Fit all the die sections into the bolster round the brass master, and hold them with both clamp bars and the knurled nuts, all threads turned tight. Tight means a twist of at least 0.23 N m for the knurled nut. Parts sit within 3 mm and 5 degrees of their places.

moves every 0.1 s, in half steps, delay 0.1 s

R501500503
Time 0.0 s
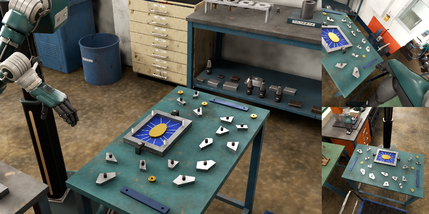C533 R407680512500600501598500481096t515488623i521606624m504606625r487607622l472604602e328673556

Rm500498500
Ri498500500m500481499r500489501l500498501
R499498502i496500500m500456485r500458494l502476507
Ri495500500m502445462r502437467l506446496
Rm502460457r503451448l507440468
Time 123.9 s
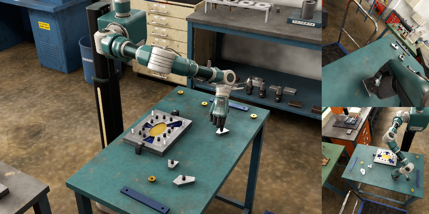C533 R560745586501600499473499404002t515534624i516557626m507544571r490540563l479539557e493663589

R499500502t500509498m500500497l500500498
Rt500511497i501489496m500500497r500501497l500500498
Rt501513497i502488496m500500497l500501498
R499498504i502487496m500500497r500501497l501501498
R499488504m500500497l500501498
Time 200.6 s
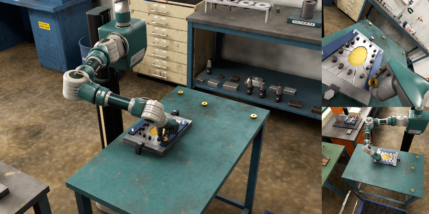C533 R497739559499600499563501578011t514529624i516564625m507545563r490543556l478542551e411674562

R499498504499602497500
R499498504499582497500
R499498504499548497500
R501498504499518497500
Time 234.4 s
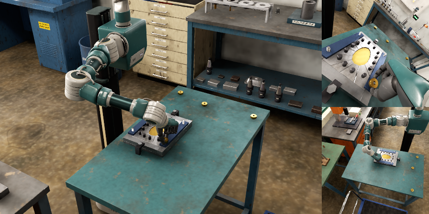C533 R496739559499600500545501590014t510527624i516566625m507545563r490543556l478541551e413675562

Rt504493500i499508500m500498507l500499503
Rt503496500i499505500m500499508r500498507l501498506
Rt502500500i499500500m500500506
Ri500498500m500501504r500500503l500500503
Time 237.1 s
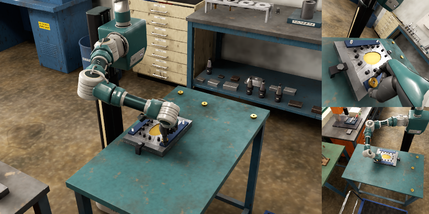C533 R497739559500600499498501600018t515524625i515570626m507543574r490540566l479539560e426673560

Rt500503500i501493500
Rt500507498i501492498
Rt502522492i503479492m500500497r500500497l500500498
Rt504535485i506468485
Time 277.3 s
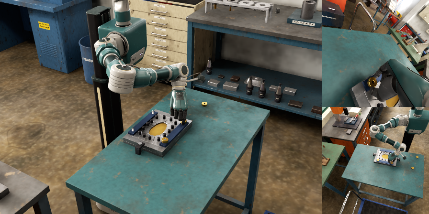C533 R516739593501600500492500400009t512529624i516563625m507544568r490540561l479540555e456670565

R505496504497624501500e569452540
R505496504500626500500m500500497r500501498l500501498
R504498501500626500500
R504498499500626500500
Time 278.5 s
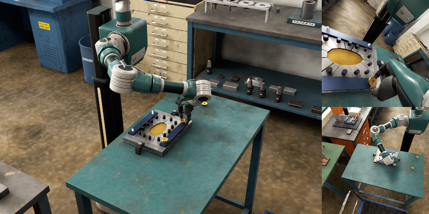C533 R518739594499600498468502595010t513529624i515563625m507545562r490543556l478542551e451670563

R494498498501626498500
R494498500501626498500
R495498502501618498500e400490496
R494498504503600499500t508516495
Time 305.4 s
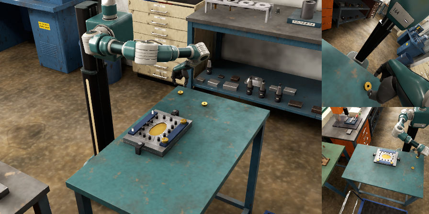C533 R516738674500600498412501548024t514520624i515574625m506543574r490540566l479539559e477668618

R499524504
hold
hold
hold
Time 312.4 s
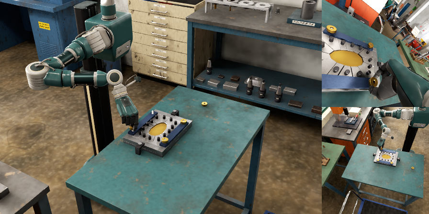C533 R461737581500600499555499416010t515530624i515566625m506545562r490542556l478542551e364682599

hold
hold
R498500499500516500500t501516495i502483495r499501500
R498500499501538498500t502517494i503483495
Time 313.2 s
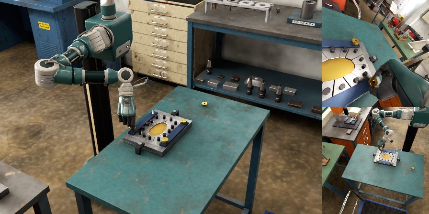C533 R461738581502600500492500400011t515530624i516565625m506545562r489543556l478542551e382674589

R499500502499624502500
R499500504499624502500e600472483
R499500504502622501500
R499500504502622501500
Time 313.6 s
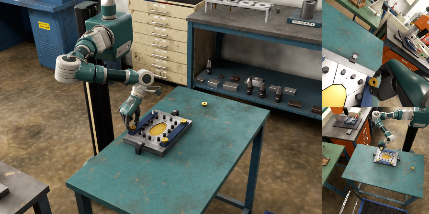C533 R461738580502600498426500433011t514529624i516565625m506545562r489543556l478542551e399669586

R499500504502622501500t504518494
R499500504502624501500
R499500504502624501500e509508499
R499500502501622498500
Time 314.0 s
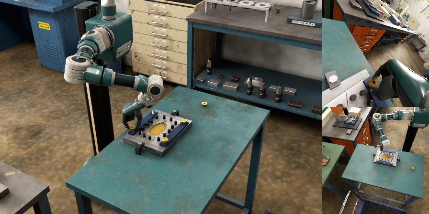C533 R461738580500600498401501513011t515529624i516564625m506545562r489543556l478542551e408669585

R499500502501622498500
R499500502501622498500
R499500502501622498500e443508505
R499500502501624498500
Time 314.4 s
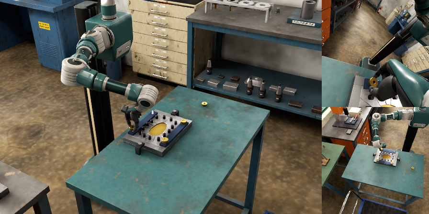C533 R461738580499600498454501589011t514529624i516564625m506545562r489543556l478542551e402672585

R499500502501624498500
R499500502501624498500
R499500502499622497500
R499500502499622497500t505519495
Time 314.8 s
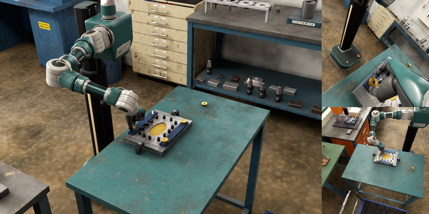C533 R461739580498600499538502593011t514529624i516564625m506545562r489543556l478542551e383675589

R499500502499624497500
R497498501499618496500
R499498502499580496500
hold
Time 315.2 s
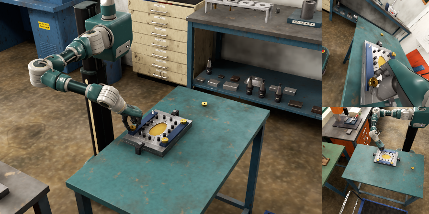C533 R461738580499600500589501545010t515530624i516565625m506545562r489543556l478542551e368677596

R501500503499508497500
Re496508505
hold
hold
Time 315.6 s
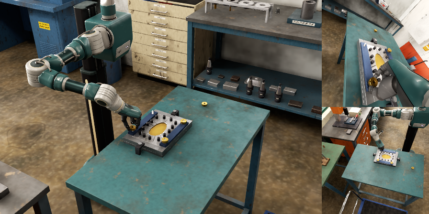C533 R462738580500600500592500538011t516530624i516565625m506545562r489543556l478542551e365678598

R501498504498488499500t503515496i501488497
R501498504498470499500t501506499i500495499
R501498504500434500500t500499500i501500500
R501498504500400500500i501501500
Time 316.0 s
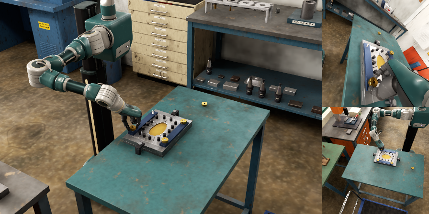C533 R461738581500600499582500558012t516529625i515566626m506545562r489543556l478542551e369678595

R501498503500380500500t499498500i500501500
R501498503498376499500t499498500i500502500
R501498503500376500500t499496500i500504500m500500501r500500501l500500501e611480470
R501498504500376500500m500499505r500498503l500499504
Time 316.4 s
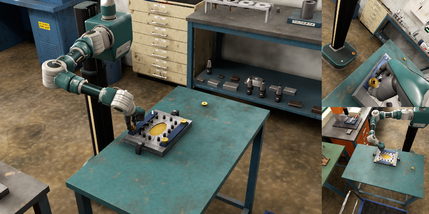C533 R461739581500600499521501598016t516526625i516568626m506545562r489543556l478542551e384675589

R501496504500376500500i499501500m500499506r500498506l500499503
R499498504497376501500i499500500m500500506r500499504l501498505
R497498501497376501500t499500500m500500506l501499502e568486495
R497498501497376501500m500500502r500500502l501500502
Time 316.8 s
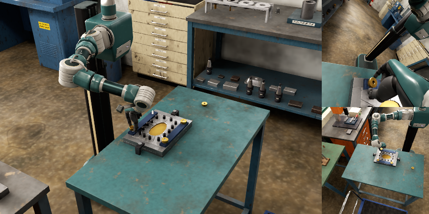C533 R462738581501600499438501579020t516523625i515571626m506544569r490541561l478540556e402673585

R497498501497376501500m500500502l500500502
R499498502498376499500m500500502r500500502
R499498502500376500500r500500502l500500502e497488501
R499498502498376499500m500500502r500500502
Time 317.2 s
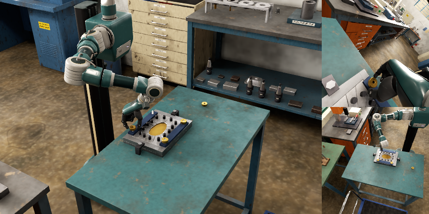C533 R461738581501600499400501503019t515523625i515571626m506544572r490541563l478540558e408670585

R497498501497376501500l501500501
R497498501498376499500r500499501
R499500502500376500500
R499500502500378500500l500499501
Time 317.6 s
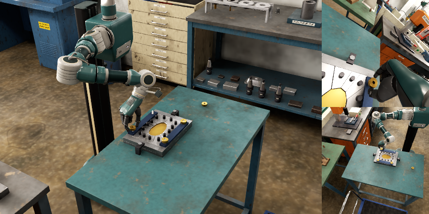C533 R461738580501600500435500424019t515523625i515571626m506544574r490540565l479540559e400670585

R499498502498378499500
R499498502499376497500
R499500502499376497500
R499498502499384497500
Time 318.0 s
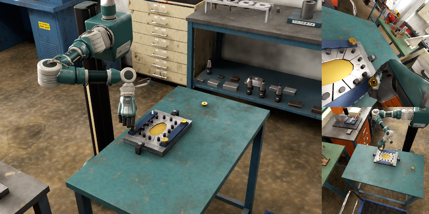C533 R461738581500600500516500401019t515523625i515571626m506544574r490540566l478539560e378676591

R500496500499426497500
R500496500499470497500
hold
hold
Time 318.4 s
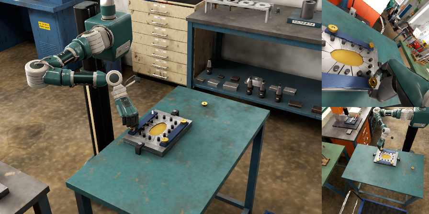C533 R461738581500600499557499418019t515523625i515571626m506544574r490540566l478539560e363680599

R499500502t500505500i500496500
R499500502501504498500t500507500i500494500
R499500502501514498500t500507500i500494500
R499500502500530500500t500503500i500494500
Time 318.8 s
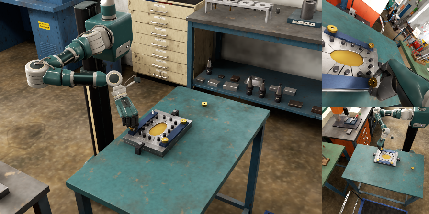C533 R462738581501600500555499417013t515527625i515567626m506544574r490540566l478539560e363680599

R501500503502564501500t500504499i500496499
R501500503502600501500t501510497i501490497m500499499r500500499l501501498
R501500504499618502500t503517495i503484495m500500497r500500497
R501500504499624502500t503519494i503482494l501501497
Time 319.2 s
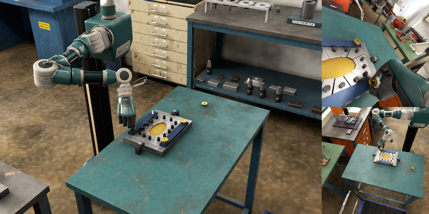C533 R461738580502600500507500400011t514528625i515565626m506544573r490540565l479539559e374677593

R501500504499624502500t504519494i503482494m500500497r500500497
R501498503499624502500m500500497r500500497l501500498e603484480
R501498503501624503500m500500497l500500498
R501498503502624501500m500500497r500500497l500500498e568482495
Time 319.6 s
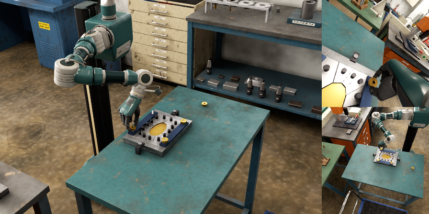C533 R461738581502600499428500430010t513529624i516564625m507544569r490540561l479540556e397673586

R501500503502624501500e554476498
R501498503502624501500m500500497r500501497l500501498
R501498503502624501500
R501498503500624500500m500500497r500501498l500501498e494510500
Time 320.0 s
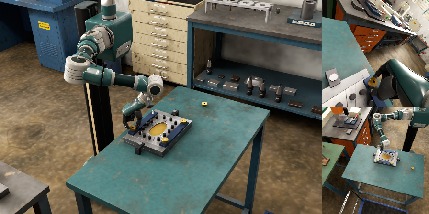C533 R461738581501600499401501510010t514529624i516565626m507544566r490540558l478541553e408670585

R499500502500624500500
R500498500501624498500
R500498500501624498500t505519494m500501499r500501499l500501499e446510504
R499500502501626498500
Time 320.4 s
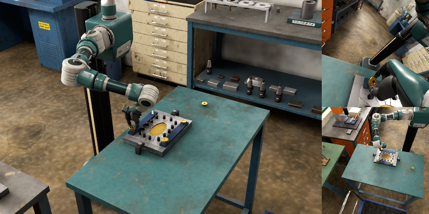C533 R462739581500600498453501588010t514529624i516564626m507544563r490541557l478541552e402672585

R499498502501626498500
R497498501501624498500r500502499
R497498501501624498500
R497498501501624498500
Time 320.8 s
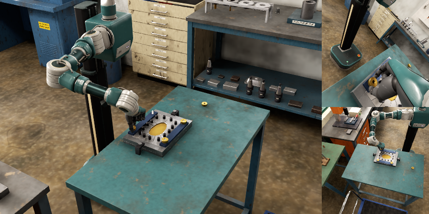C533 R462739580499600499527502596011t515529624i516564625m507545563r490543556l478542551e389674587

R497500501501626498500
R497498503501618498500
R499498504499576496500
R499498504499530496500
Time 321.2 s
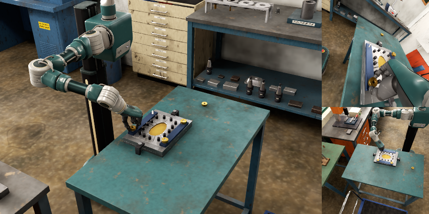C533 R462739580499600500589501546010t514529624i516565625m507545563r490543556l478542551e368677596

hold
hold
R501498504500490500500t502509498i501491498
R501498504500472500500t499500500i500500501
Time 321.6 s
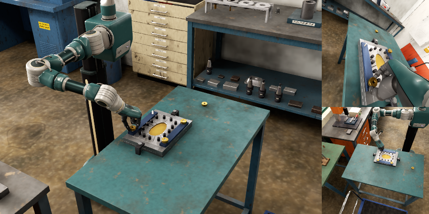C533 R462739580501600500591499541011t515529624i516565625m507545563r490543556l478542551e365678597

R501498504500434500500t500499500i500501500
R501496504498400499500t499499500i500501500
R501496503498380499500t500498500i501501499
R501498503500376500500t499498499i500502499
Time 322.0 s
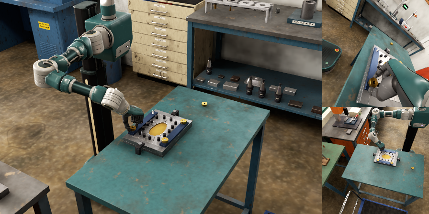C533 R462739581500600499559501581015t515526625i515567626m507545563r490543556l478542551e374677593

R501498503500376500500t500496499i500504499m500499504r500498504l501498502
R501498504500376500500t500497500m500499506l500499503
R499498504500376500500i500502500m500500506r500498507l501498505
R499498504500376500500m500500506r500500504l500499504
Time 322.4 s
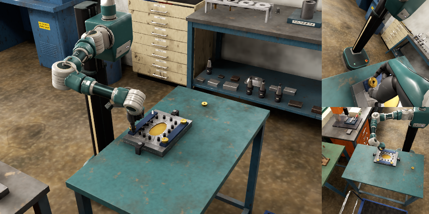C533 R462739581501600499476501597019t514523624i515571625m507544567r490541559l478541553e394676586

R499498504500376500500m500500505r500500504
R499498504497376501500m499499504l500500502
R497498503497376501500r500500502
R497498501497376501500m500500501l501500502
